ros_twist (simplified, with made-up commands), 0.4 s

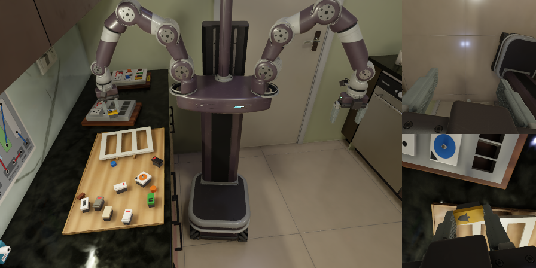R 105 -539 113, 1 1 -100, -44 90 1, 44. L 180 526 138, 0 0 -100, 0 -100 0, 94. Base. Camera 1131 -27 770, -79 -6 -61, -6 100 -2

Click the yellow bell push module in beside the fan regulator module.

right_twist: {linear: {x: -0.156, y: 0.016, z: -0.024}, angular: {x: -0.02, y: -0.01, z: -0.89}}
right_gripper: {position: 0.034}
left_twist: {linear: {x: -0.002, y: 0.000, z: 0.000}, angular: {x: 0.00, y: 0.00, z: 0.00}}
left_gripper: {position: 0.094}
cmd_vel: {linear: {x: 0.000, y: 0.000}, angular: {z: 0.000}}
